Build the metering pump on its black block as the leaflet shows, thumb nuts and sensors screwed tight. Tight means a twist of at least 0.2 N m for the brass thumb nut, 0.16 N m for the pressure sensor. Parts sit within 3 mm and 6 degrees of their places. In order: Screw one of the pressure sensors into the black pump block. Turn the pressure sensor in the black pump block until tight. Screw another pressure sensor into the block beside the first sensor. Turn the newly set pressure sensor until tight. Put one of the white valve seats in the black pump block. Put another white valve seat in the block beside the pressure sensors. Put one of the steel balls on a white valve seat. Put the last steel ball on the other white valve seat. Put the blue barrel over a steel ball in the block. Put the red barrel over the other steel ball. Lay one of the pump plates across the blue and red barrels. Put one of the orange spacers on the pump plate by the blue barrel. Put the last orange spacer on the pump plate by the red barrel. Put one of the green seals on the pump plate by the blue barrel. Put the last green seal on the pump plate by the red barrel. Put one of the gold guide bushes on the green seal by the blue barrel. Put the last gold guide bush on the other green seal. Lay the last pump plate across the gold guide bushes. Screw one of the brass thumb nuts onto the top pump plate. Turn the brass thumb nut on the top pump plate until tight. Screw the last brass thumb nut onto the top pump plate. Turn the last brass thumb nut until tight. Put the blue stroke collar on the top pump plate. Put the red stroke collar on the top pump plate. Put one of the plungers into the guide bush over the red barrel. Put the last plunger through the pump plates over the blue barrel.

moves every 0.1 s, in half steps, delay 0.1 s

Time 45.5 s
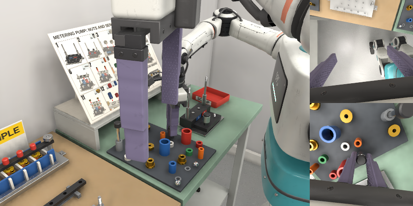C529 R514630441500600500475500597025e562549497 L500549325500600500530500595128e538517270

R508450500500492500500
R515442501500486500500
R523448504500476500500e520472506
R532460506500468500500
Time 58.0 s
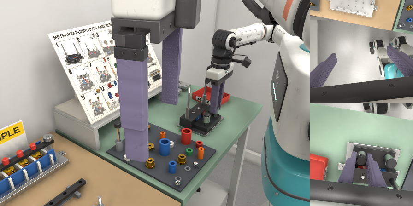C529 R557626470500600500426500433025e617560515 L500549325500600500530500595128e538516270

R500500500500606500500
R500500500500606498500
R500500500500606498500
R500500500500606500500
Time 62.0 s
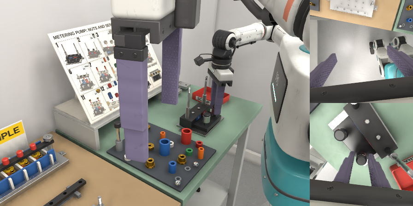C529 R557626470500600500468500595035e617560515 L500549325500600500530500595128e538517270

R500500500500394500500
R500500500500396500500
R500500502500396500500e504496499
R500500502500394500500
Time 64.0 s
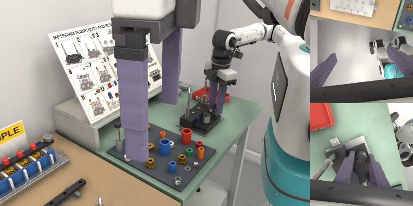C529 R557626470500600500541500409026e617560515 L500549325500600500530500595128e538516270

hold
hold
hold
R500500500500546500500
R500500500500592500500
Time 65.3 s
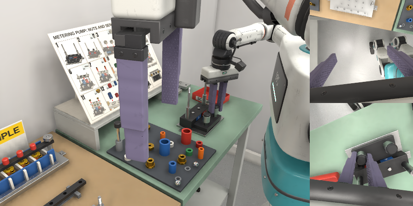C529 R557626470500600500402500479025e617560515 L500549325500600500530500595128e538516270

R500500500500606500500
R500500500500606500500
R500500500498606500500e500494500 Le500500500
R500500500498606500500
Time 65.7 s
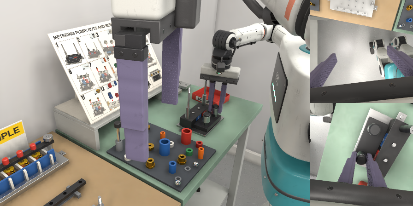C529 R557626470500600500418500557025e617560515 L500549325500600500530500595128e538516270

R500500500500606500500
R500500500500606500500
R500500500498606500500
R500500500500606500500
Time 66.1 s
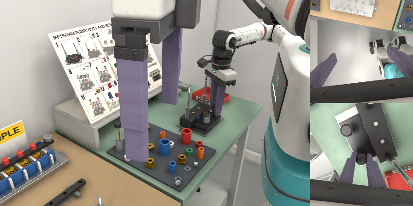C529 R557626470500600500485500599025e617560515 L500549325500600500530500595128e538516270

R500500500500606500500
R500500500500606500500
R500500500500606500500e504496499
R500500500500606500500
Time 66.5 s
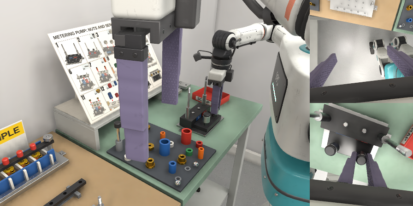C529 R557626470500600500562500579025e617560515 L500549325500600500530500595128e538516270

R500500500500606500500
R500500500500606500500
R500500500500606500500
R500500500500606500500
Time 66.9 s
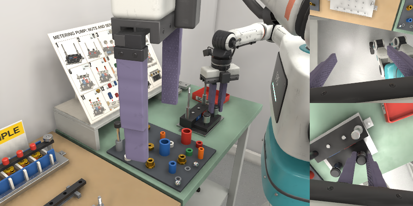C529 R557626470500600500600500509025e617560515 L500549325500600500530500595128e538516270

R500500500500606500500
R500500500500598500515e502494500
R500500500500560500509 Le496504499
R500500500500522500500
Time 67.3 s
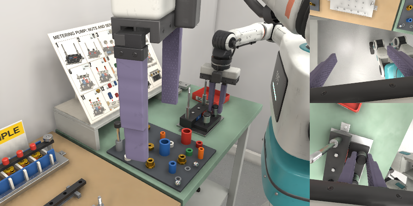C529 R557626470500600500584500445025e617560515 L500549325500600500530500595128e538516270

hold
R500500500500492500500
R500500500500454500500
R500500500500414500500
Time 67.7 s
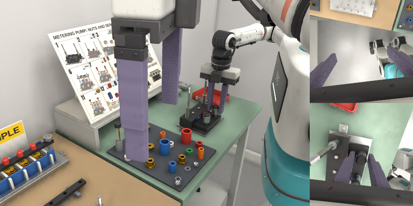C529 R557626470500600500590500457034e617560515 L500549325500600500530500595128e538517270

R500500500500396500500e502496498
R500500500500394500500
R500500500500394502500
R500500500500394500500
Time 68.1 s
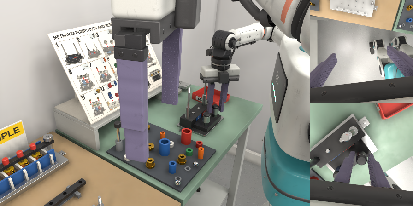C529 R557626470500600500594500535034e617560515 L500549325500600500530500595128e538517270

R500500500500394500500
R500500500500394500500
R500500500500394500500
R500500500500394500500e502494500
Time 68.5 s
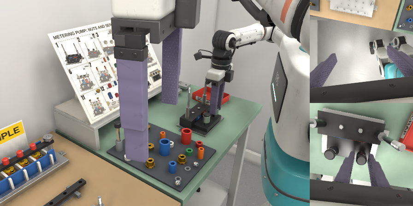C529 R557626470500600500538500592034e617560515 L500549325500600500530500595128e538517270

R500500500500394500500
R500500500500394500500
R500500500500394500500
R500500500498394500500
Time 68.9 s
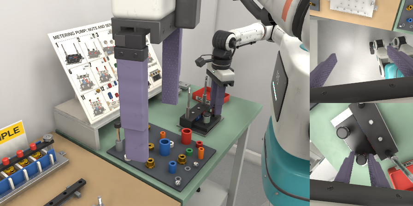C529 R557626470500600500459500591034e617560515 L500549325500600500530500595128e538517270

R500500500498394500500
R500500500500394500500
R500500500500394500500
R500500500500394500500
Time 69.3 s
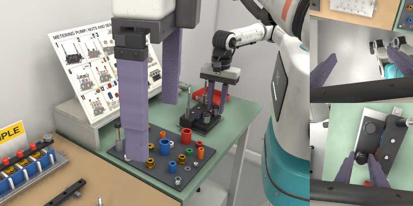C529 R557626470500600500405500532034e617560515 L500549325500600500530500595128e538517270

R500500500500394500500e500494500 Le500500502
R500500500500394500500
R498500500500394500500
R500502500500394500500
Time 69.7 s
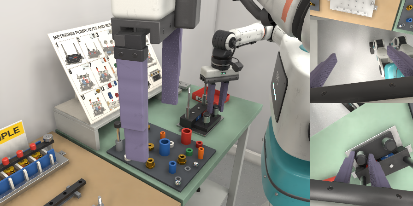C529 R557626470500600500412500453034e617560515 L500549325500600500530500595128e538517270

R500500500500394500500
R500500500500394500500
R500500500500394500500
R500500500500394502500
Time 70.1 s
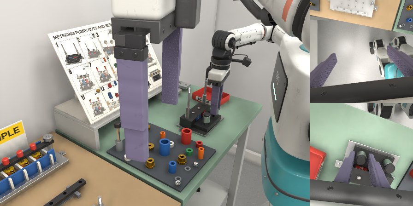C529 R556626470500600500474500403034e617560515 L500549325500600500530500595128e538517270

R500500500500394502500e502494500 Le500500502
R500500502500402500500
R500498500500440500500
R502500500
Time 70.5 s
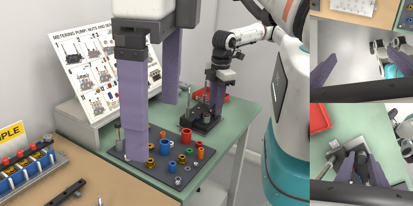C529 R556626470500600499537500407034e617560515 L500549325500600500530500595128e538517270

R500500500502498500500
R500500500502500500466
R500500500500500500500
hold
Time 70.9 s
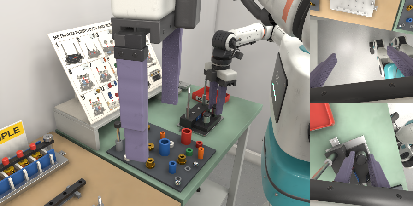C529 R557626470500600500541500409025e617559515 L500549325500600500530500595128e538517270

hold
hold
hold
R500500500500546500500
R500500500500592500500
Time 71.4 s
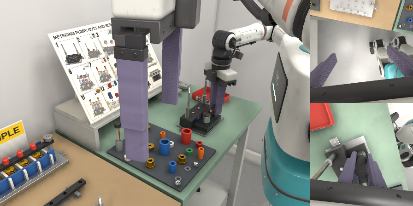C529 R557626470500600500527500404025e617560515 L500549325500600500530500595128e538517270

R500500500500606500500
R500500500500608500500
R500500500500608500500
R500500500500606500500
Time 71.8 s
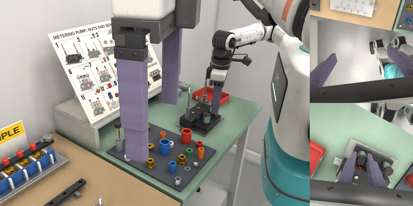C529 R557626470500600500448500415025e617560515 L500549325500600500530500595128e538517270

R500500500500606500500
R500500500500608500500e504494499
R500500500500608500500
R500500500500606500500
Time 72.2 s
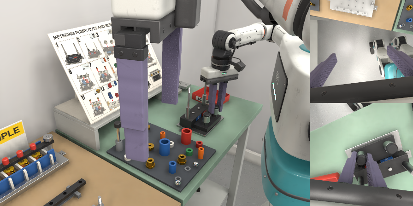C529 R557626470500600500402500481025e617559515 L500549325500600500530500595128e538516270

R500500500500606500500
R500500500500608500500
R500500500500608500500
R500500500500608500500
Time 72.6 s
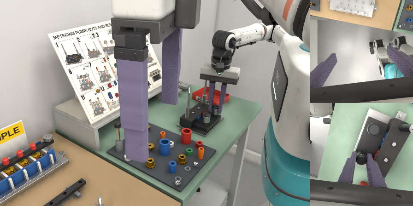C529 R557626470500600500419500559025e617560515 L500549325500600500530500595128e538516270

R500500500500608500500
R500500500500608500500e500494500 Le500500502
R500500500500610500500
R500500500500610500500
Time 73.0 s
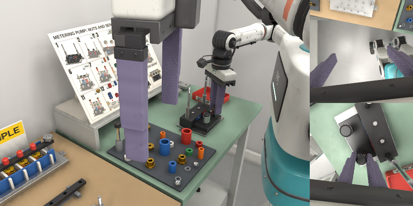C529 R557626470500600500488500599026e617559515 L500549325500600500530500595128e538517270

R500500500500610500500
R500500500500602500500
R500500500500564500500
R500500500500524500500
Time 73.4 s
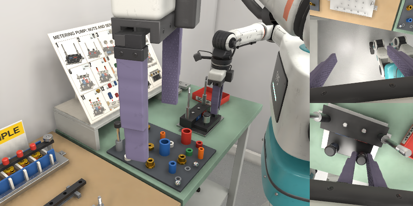C529 R557626470500600500552500586025e617560515 L500549325500600500530500595128e538516270

hold
hold
R500500500500502500515
R500500500500502500512
hold
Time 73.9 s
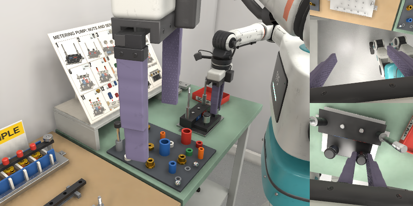C529 R557626470500600500553500585028e617560515 L500549325500600500530500595128e538516270

hold
hold
hold
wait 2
R500484500
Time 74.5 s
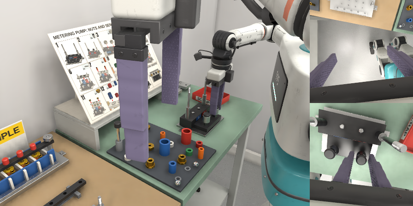C529 R557626470500600500554500584037e617560515 L500549325500600500530500595128e538516270

R500468498
R495454493
R486448480500496500500e467478500
R467458455500490500500e430462497
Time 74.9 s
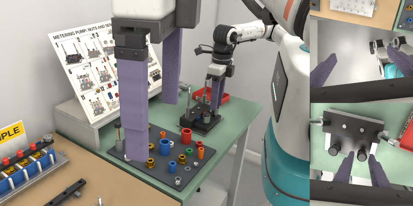C529 R556618469499600500554500584037e614557515 L500549325500600500530500595128e538517270

R449476432500486498500e392460490
R437488424500484498500
R434494423500484500500
R433498425498484500500
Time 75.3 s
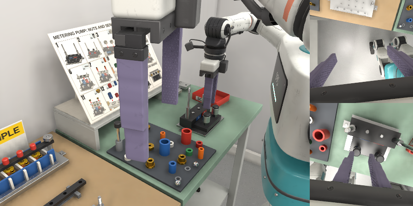C529 R546613457500600500546499589037e595550513 L500549325500600500530500595128e538517270

R429500428498482502500
R426502433498482502500
R422504433498484502500
R421504436498484502500e421492440
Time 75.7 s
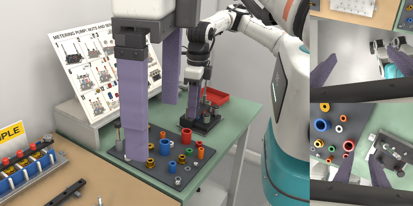C529 R528613439501600500532500595037e566547500 L500549325500600500530500595128e538517270

R419506440498482502500e429496438
R416508445500482502500e435502437
R415508447500484502500e441504434
R413510449498484502500
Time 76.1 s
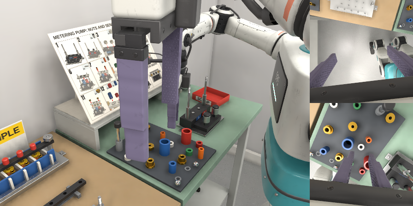C529 R509615426501600501520499598037e550546485 L500549325500600500530500595128e538517270

R412512454498484502500
R415514459498484502500
R420516466500486502500
R432516474500488502500
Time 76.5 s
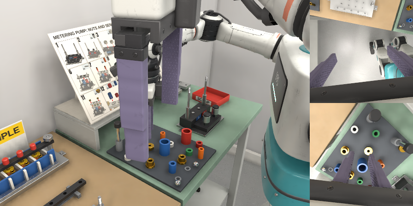C529 R491617416501600500508500600037e540550469 L500549325500600500530500595128e538517270

R448516481498490502500
R464518491499494504500
R477516496501496504500
R489510498
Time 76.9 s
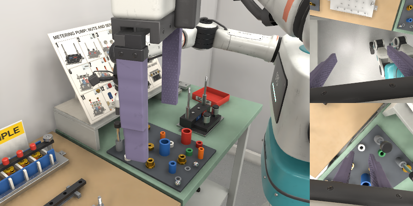C529 R481620412501600500502500600037e537552462 L500549325500600500530500595128e538517270

hold
hold
hold
R498512502
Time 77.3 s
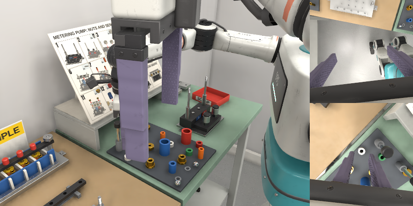C529 R480622412500600500501500600037e536553461 L500549325500600500530500595128e538517270

R498524502
R500532502
R500534500
R500534498
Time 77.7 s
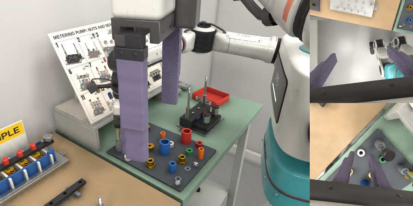C529 R479627412500600500501500600037e536556462 L500549325500600500530500595128e538517270

R500530500
R500524500
R500518500
R500512500
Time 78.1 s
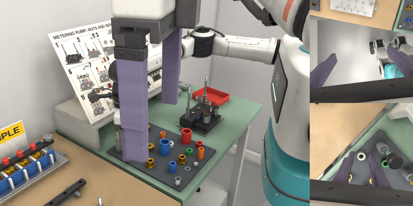C529 R479633412500600500501500600037e536559461 L500549325500600500530500595128e538517270

R500508500
R500504500
hold
R500500500500500500463
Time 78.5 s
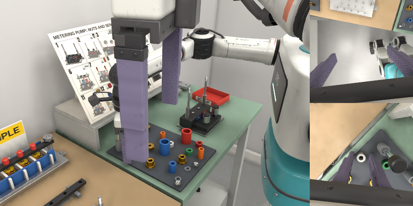C529 R479635412500600500501500600037e536559461 L500549325500600500530500595128e538517270

hold
hold
hold
hold
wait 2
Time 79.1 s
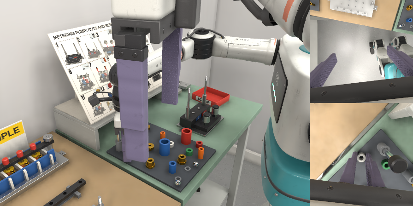C529 R479635412500600500501500600021e536559461 L500549325500600500530500595128e538517270

hold
R500484500
R500466500
R500446500
R500430500
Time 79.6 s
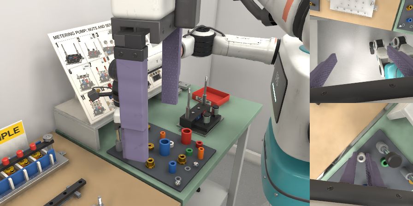C529 R479630412500600500501500600021e536558462 L500549325500600500530500595128e538517270

R501414504
R500404508
R498402521500496498500
R499406537500490498500
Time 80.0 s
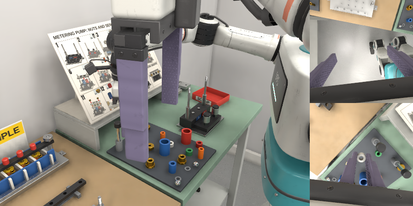C529 R479607414500600500499500600021e537546462 L500549325500600500530500595128e538517270

R500414553500486500500
R500424565500484500500
R504434577500480500500
R510442584502478500500
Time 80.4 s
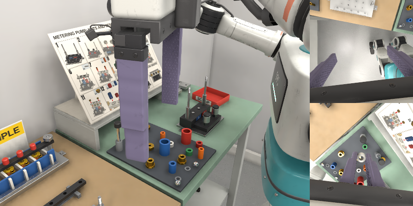C529 R480590428500600499486501599021e542539468 L500549325500600500530500595128e538517270

R517450588502476500500
R525458589500472500500
R537468589500470500500e548474560
R549478584502468498500e559474562
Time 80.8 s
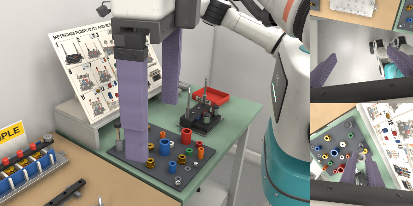C529 R486580448499600500466500594021e551534480 L500549325500600500530500595128e538517270

R563488576502466498500e568480567
R574500567500466498500e570494570
R584510555500466498500
R590520544500468498500
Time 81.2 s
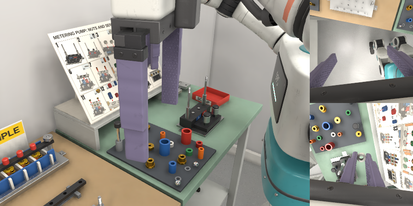C529 R502580463499600500442500582021e567533496 L500549325500600500530500595128e538517270

R591532532500472498500
R592542521500474498500
R588552512502476498500
R582560505500480498500
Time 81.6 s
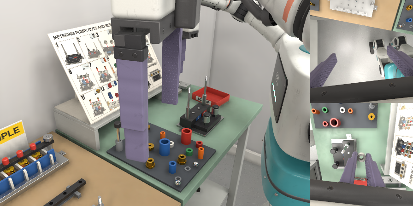C529 R520587468499600500428499569021e580538505 L500549325500600500530500595128e538517270

R569572501499484496500
R555584500499486496500e547534522
R535588500500492498500
R516584499
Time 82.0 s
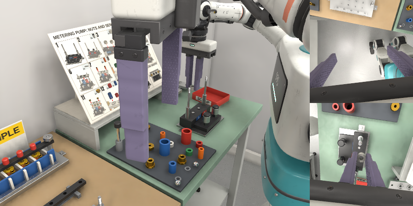C529 R535606468500600500420500560021e594548512 L500549325500600500530500595128e538517270

R506574499500500500500
R500560500
R500542500
R500528500
